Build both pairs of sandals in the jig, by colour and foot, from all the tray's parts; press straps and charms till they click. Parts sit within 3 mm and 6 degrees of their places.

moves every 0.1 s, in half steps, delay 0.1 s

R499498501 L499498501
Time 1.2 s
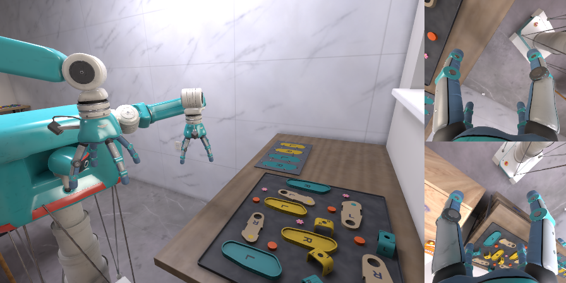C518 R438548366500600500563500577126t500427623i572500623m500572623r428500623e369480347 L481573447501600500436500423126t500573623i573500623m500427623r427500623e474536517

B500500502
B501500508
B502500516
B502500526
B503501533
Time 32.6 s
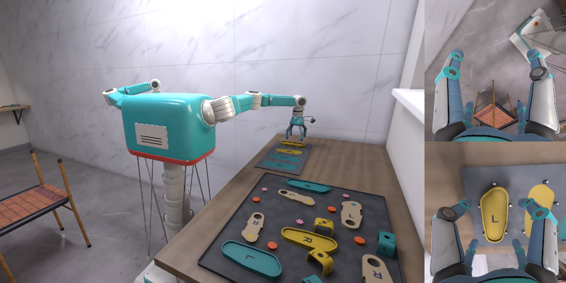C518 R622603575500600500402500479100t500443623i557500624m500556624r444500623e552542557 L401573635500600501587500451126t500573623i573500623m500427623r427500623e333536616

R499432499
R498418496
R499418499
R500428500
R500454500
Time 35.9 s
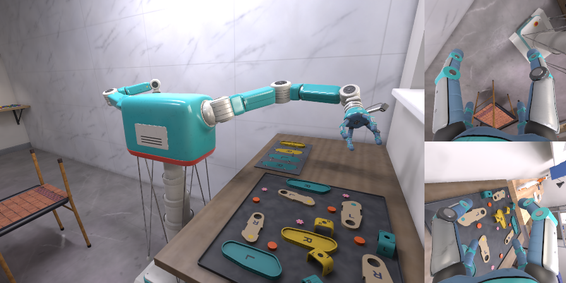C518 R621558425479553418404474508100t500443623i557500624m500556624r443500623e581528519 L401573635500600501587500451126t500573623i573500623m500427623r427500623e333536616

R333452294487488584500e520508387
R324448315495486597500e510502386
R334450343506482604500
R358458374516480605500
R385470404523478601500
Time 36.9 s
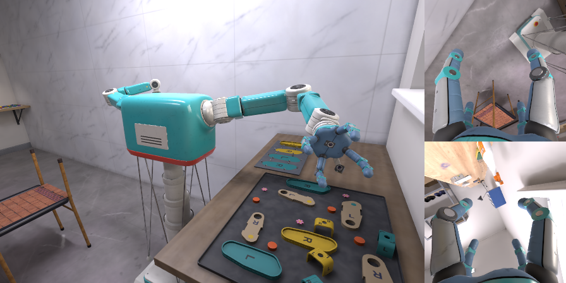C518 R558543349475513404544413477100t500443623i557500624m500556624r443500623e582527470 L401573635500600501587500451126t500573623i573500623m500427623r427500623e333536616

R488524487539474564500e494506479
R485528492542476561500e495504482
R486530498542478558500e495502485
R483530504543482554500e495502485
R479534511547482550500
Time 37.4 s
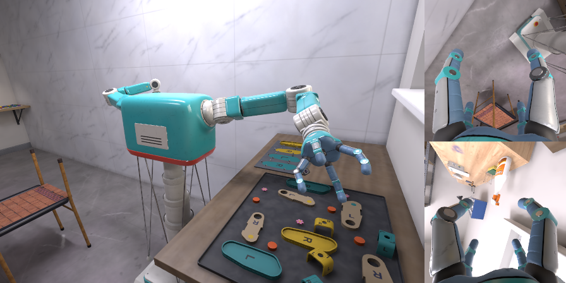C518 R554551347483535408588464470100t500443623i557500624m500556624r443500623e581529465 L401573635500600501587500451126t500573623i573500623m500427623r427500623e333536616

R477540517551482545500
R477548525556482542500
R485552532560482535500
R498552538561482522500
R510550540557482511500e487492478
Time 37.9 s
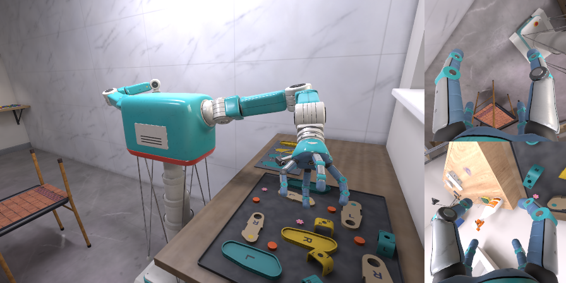C518 R549564354478569431597514482100t500443623i557500624m500556624r443500623e578525460 L401573635500600501587500451126t500573623i573500623m500427623r427500623e333536616

R521546543554482502500e489496479
R530540542549482498500
R534534540543484493500
R534526540540484490500
R533520538536484489500
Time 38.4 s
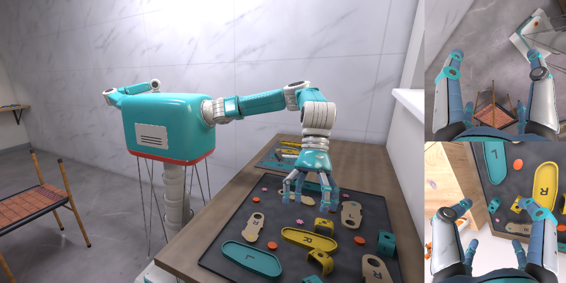C518 R556576367486593466598518507100t500443623i557500624m500556624r443500623e576523456 L401573635500600501587500451126t500573623i573500623m500427623r427500623e333536616

R533516535532486488500
R530512532529488488500
R524506527525488490500
R521504524521490492500
R517502520517492493500
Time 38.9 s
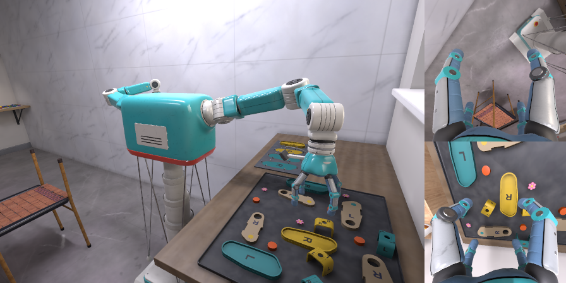C518 R563580376496599490598506521100t500443623i557500624m500556624r443500623e574521453 L401573635500600501587500451126t500573623i573500623m500427623r427500623e333536616

R514500515512494495500
R508498509508496497500
R504498504
R501498501
hold
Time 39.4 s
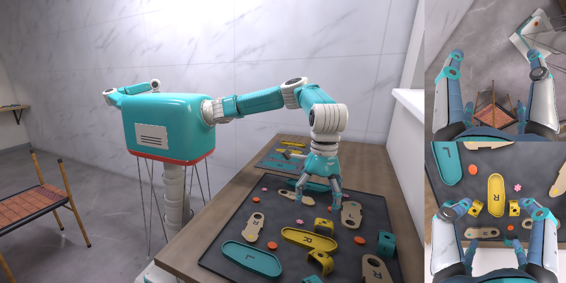C518 R566580380500600500596500526100t500443623i557500624m500556624r443500623e573521452 L401573635500600501587500451126t500573623i573500623m500427623r427500623e333536616

hold
R500512497t500502500i499500500r501500500
R501532499t500504500i497500500m500497500r504500500
R503562500t500508500i491500500m500491500r510500500
R501584499t500502500i498500500m500498500r503500500
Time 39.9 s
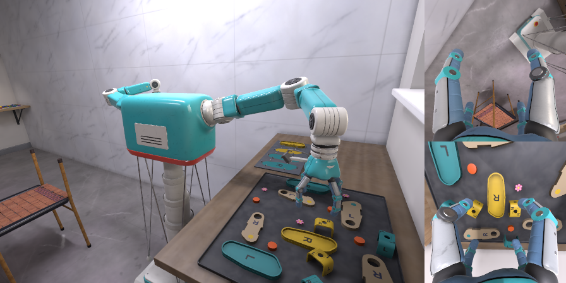C518 R566584380500600500596500526098t500445623i556500623m500556624r444500623e572521451 L401573635500600501587500451126t500573623i573500623m500427623r427500623e333536616

R501586499t500498500i501500500m500502500r498500500
R500572500
R501546501
R501520501500500500500
R500506500
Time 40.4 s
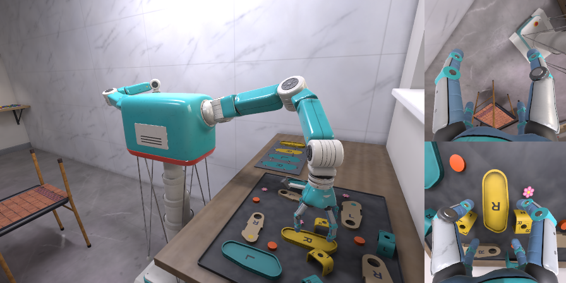C518 R567603380500600500596500526096t500445623i554500624m500555624r446500623e569521446 L401573635500600501587500451126t500573623i573500623m500427623r427500623e333536616

hold
hold
hold
hold
R501512499
R500526497500502500500
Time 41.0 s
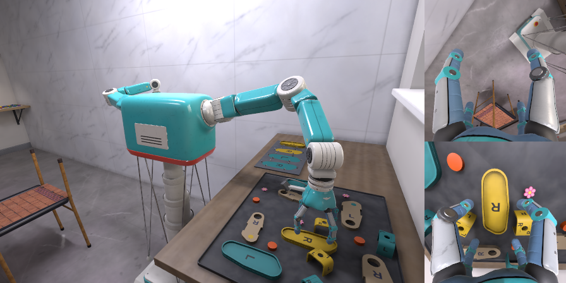C518 R567605380500600500597500526097t500445623i555500624m500555624r445500623e568521445 L401573635500600501587500451126t500573623i573500623m500427623r427500623e333536616

R500540497
R500548500
R500540500e488512484
R500526500e494512489
R497512497e495508493
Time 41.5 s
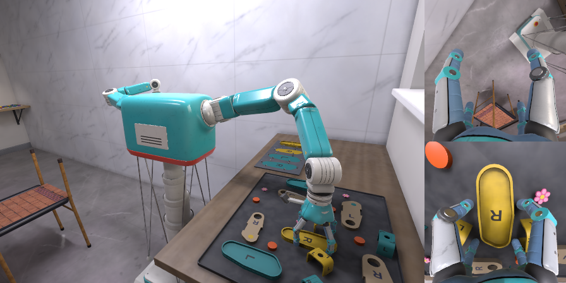C518 R567615380500600500597500525097t500445623i555500624m500555624r445500623e565522441 L401573635500600501587500451126t500573623i573500623m500427623r427500623e333536616

R494502495e497504495
R495498493e498506496
R497498495
R495498493
R495496493
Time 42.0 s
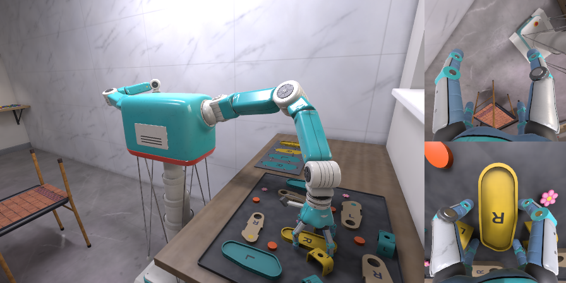C518 R566616379500600500597500525097t500445623i555500624m500555624r445500623e564524439 L401573635500600501587500451126t500573623i573500623m500427623r427500623e333536616

R495498493
R497498495
R501498501
R506498508
hold
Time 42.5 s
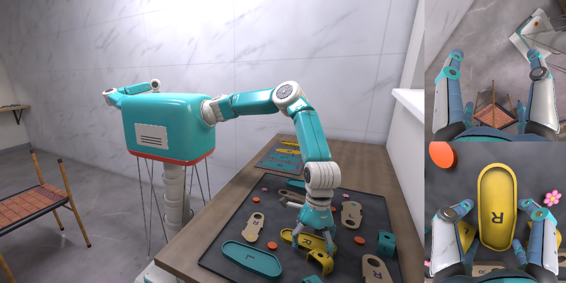C518 R566616378500600500597500525097t500445623i555500624m500555624r445500623e563524438 L401573635500600501587500451126t500573623i573500623m500427623r427500623e333536616

R500498503
hold
hold
R497498500500502500500t500502500i499500500m500498500r501500500
R494498500500504500500t500505500i496500500m500496500r505500500
Rt500501500i499500500m500498500r501500500
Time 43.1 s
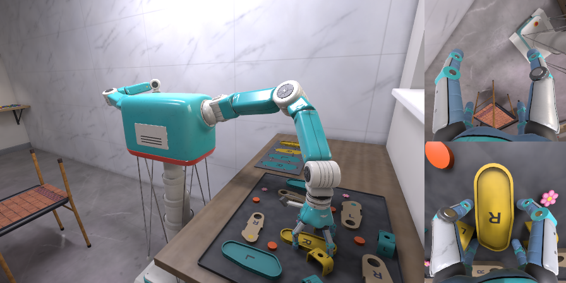C518 R566616379500600500597500524095t500446623i554500624m500555624r446500623e564524439 L401573635500600501587500451126t500573623i573500623m500427623r427500623e333536616

Rt500503500i496500500m500496500r505500500
Rt500498500i501500500m500500499r499500500
Rt500499500
hold
R499498499m500501500
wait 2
Rt500504500i497500500m500495500r504500500
Rt500512500i489500500m500488500r512500500
Rm500488500
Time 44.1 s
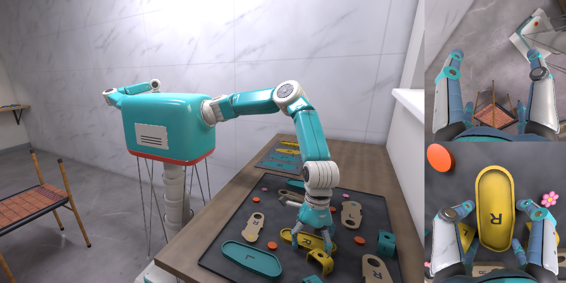C518 R565616379500600500597500524085t500451623i550500624m500549623r450500623e564524439 L401573635500600501587500451126t500573623i573500623m500427623r427500623e333536616

Ri489500500m500500501r499500500
Rt500497500i496500500m500494500r505500500
Rt500502499i490500499m500486499r513500499
Rt500508499i484500498m500479497r521500497
Rt500510499i483500498m500482498
hold
Rr519500498
hold
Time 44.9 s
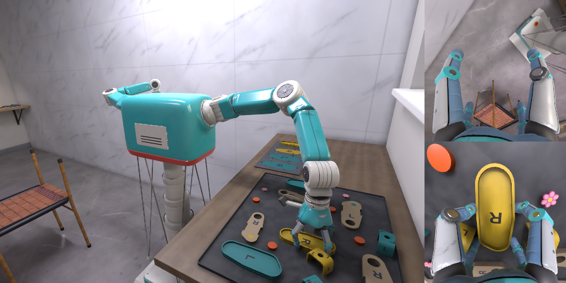C518 R565616379500600500597500524079t500454623i547500623m500547623r452500623e564524439 L401573635500600501587500451126t500573623i573500623m500427623r427500623e333536616

Rm499482498
hold
R500494500
R502476504
R504454511m499483498
R509438532m499483498
R516436557m499483498
R527456588m499483498
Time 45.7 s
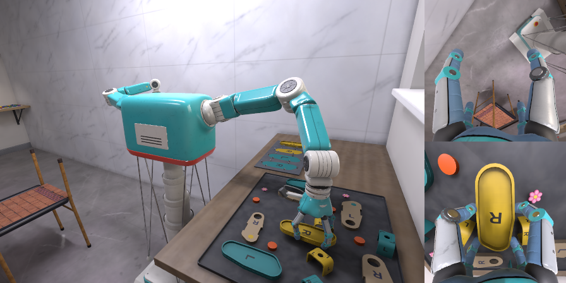C518 R566608382500600500597500524079t500454623i547500623m500547623r452500623e568521446 L401573635500600501587500451126t500573623i573500623m500427623r427500623e333536616

R532480611m498483498
R535494624m498483498
R536498628503498500500m498483498
R536500631m498483498e521480618
R538498629m498483498
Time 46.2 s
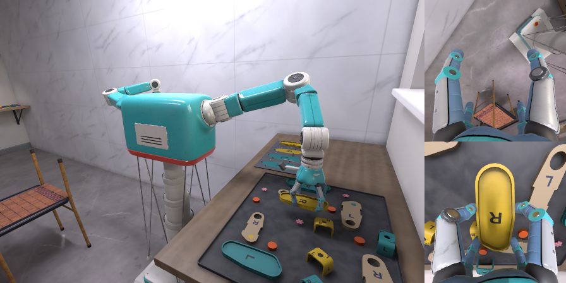C518 R574602411500600500597500524079t500454623i547500623m500547623r452500623e582518476 L401573635500600501587500451126t500573623i573500623m500427623r427500623e333536616

R536496628500498500500m498483498
R536498631i484499498m498483498r519499498
R538498629i484499498m498483498r519499498
R538498629i484499498m498483498r519499498
R538498629i484499498m497483498r519499498
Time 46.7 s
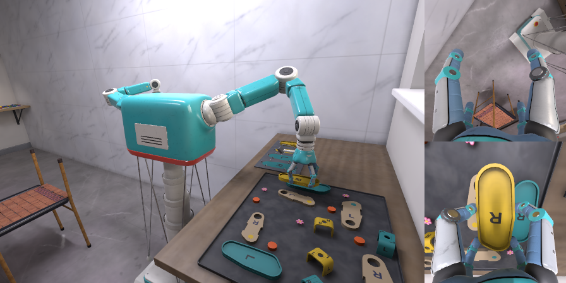C518 R582602447500600500597500525079t500454623i547500623m500547623r452500623e579513510 L401573635500600501587501451126t500573623i573500623m500427623r427500623e333536616

R536498631503498500500i484499498m497483498r519499498
R538498629i484499498m497483498r519499498
R536498628500498500500i484499498m497483498r519499498
R538498629i484499498m497483498r519499498e437496580
R538496629i484499498m497483498r519499498e438500570
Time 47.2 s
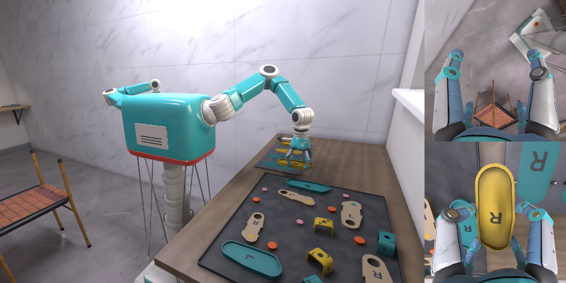C518 R591602482500600500596500526079t500454623i547500623m500547623r452500623e565511538 L401573635500600501587501451126t500573623i573500623m500427623r427500623e333536616

R538496629i484499498m497483498r519499498
R535498630503498500500i484499498m497483498r519499498
R538498629i485499498m497483498r519499498
R538498627501500499500i485499498m497483498r519499498e455540545
R536506625i485499498m497483498r519499498e455566548
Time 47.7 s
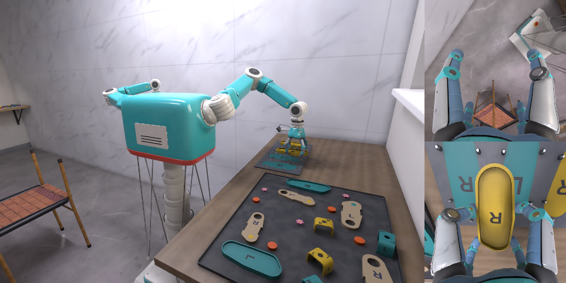C518 R600602518500600500596500528079t500454623i547500623m500547623r452500623e548514554 L401573635500600501587500451126t500573623i573500623m500427623r427500623e333536616

R533516620501498499500i485499498m497483498r519499498e471574536
R526530598i485499498m497483498r519499498e482570524
R518536570i485499498m496483498r519499498e492562512 Le499498499
R511528539i485499498m496483498r519499498
R507514517i485499498m496483498r519499498
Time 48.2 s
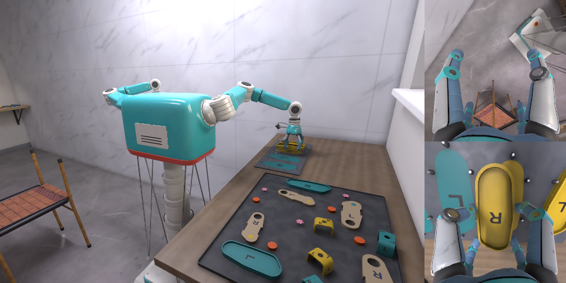C518 R607609548500600500596500529079t500454623i547500623m500547623r452500623e540534563 L401573635500600501587500451126t500573623i573500623m500427623r427500623e333536616

R502502504i485499498m496483498r519499498
Ri485499498m496483498r519499498
Ri485499498m496483497r519499498
Ri486499498m496483497r519499498
Ri486499498m496483498r519499498
Ri486499498m496483498r519499498
Ri486499498m496483498r519499498
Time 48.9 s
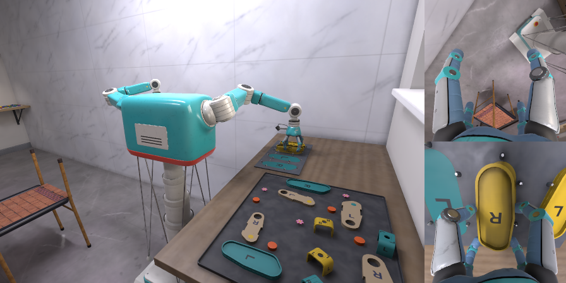C518 R608611549500600500596500529079t500454623i547500623m500546623r452500623e541534563 L401573635500600501587500451126t500573623i573500623m500427623r427500623e333535616

Ri486498499m496483498r519499498
Ri486498499m496483498r519498498
R499498504i486498499m496483498r519498498
R498500509i486498499m496483498r519498498
R498502511i486498499m496484498r519498498
R496502510i486498499m496484498r519498498
R498504506i486498498m496484498r519498498
R499506501i486498498m496484498r519498498
